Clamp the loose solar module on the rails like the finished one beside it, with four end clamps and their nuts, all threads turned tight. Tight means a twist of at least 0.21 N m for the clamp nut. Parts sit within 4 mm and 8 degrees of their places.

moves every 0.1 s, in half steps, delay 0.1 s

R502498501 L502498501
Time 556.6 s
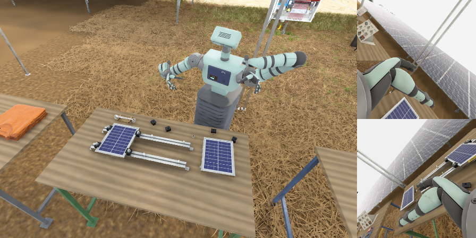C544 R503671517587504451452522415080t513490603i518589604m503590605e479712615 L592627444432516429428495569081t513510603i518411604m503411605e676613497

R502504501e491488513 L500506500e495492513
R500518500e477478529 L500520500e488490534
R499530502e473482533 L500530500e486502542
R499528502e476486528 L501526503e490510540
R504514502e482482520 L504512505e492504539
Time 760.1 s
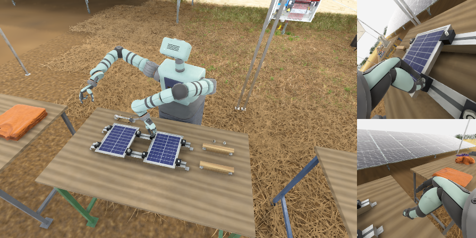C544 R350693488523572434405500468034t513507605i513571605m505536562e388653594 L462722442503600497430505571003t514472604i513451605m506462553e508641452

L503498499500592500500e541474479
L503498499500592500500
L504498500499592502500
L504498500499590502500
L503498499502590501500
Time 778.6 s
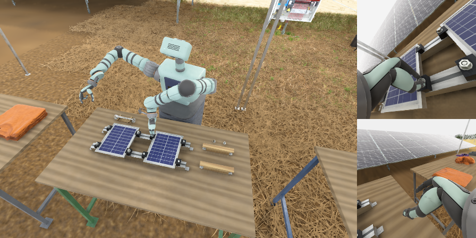C544 R350693488523572434405500468034t513507605i513571605m505536562e388652594 L462722441500600494484506599002t515472604i513453605m506463553e515635449

L502496501500518500500
L502496501500518500500t500472486e516502488
L502496501500518500500
L500496500499518502500
L500496500499518502500t498473487
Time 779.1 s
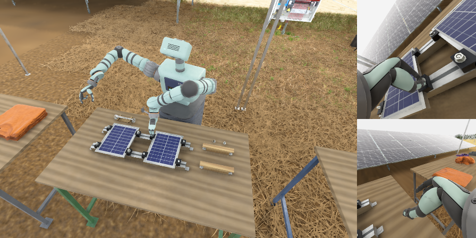C544 R350693488523572434405500468034t513507605i513571605m505536562e388652594 L462722441499600494503506600001t517471604i513452605m506463553e519635447

L502494501500520500500
L500496500500520500500
L500496500500516500500
L502494501500510500500t495473487i506528484
hold
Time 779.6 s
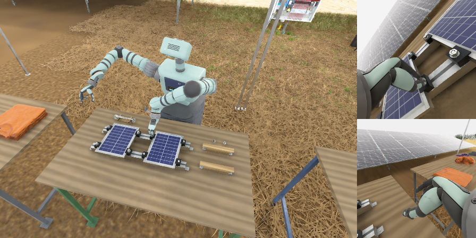C544 R350693488523572434405500468034t513507605i513571605m505536562e388652594 L463722441499600494517506598001t519471604i513452605m506463553e522634446

hold
L500496500499508502500
L500496500499516502500
L502496501500512500500t493473487
hold
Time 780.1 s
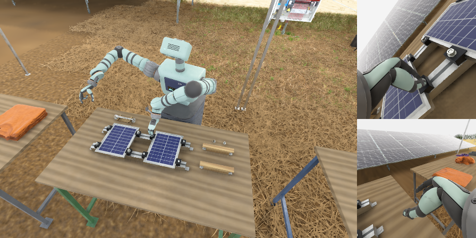C544 R350693488523572434405500468034t513507605i513571605m505536562e388652594 L462722441498600494525506597000t517471604i514453605m506463553e523634445

L509496500
hold
L514494499t498480492i503519490
L513482498t499493498i501507498
L513472498t500501500i499500500
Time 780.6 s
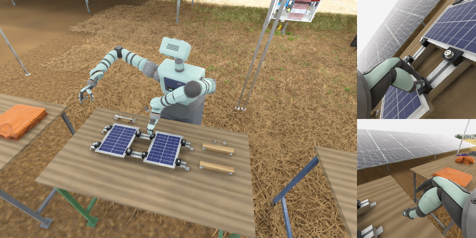C544 R349694488523572434405500468034t513507605i513571605m505536562e388652594 L461722442498600494525506597000t515470604i515455605m506463553e524634445

L512478500t499501500i499498500
Li499495501m500500502
Lt499501501i499495501m500502503
L499498502m500501506
Lm500500503
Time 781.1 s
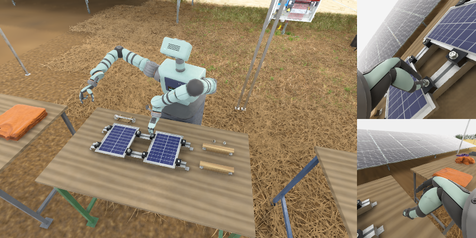C544 R350693488523572434405500468034t513507605i513571605m505536562e388652594 L463719441498600494525506597000t514471604i514453605m506464555e525631445

Lt499500500i500498500m500500502
Lm499500502
hold
hold
Lm500500502
hold
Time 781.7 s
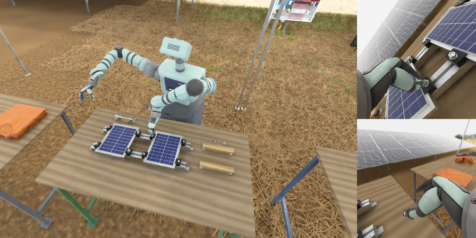C544 R350693488523572434405500468034t513507605i513571605m505536562e388652594 L462718441498600494525506597001t513471604i514451605m505464560e525631445

Lm500500502
Lt500504500i499497500
Lt500507500i499493500
hold
Lm500500501
Lt500502500
